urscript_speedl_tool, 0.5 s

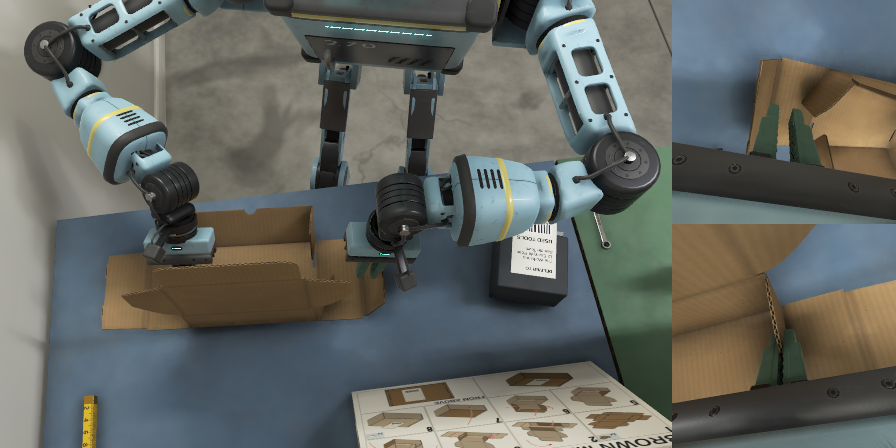R -292 1059 319, 1 78 -62, -100 0 -2, 2. L 27 995 336, -21 97 -14, -98 -22 -4, 13. Base. Camera 1098, -2 92 39, 100 3 0

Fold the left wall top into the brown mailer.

speedl(in_tool([0.000, 0.000, 0.000, 0.00, 0.00, 0.00]), a=5) # right
rq_move(255) # right
speedl(in_tool([0.055, 0.071, 0.066, 0.39, 0.28, 0.06]), a=5) # left
rq_move(254) # left
set_base([0.000, 0.000, 0.000])
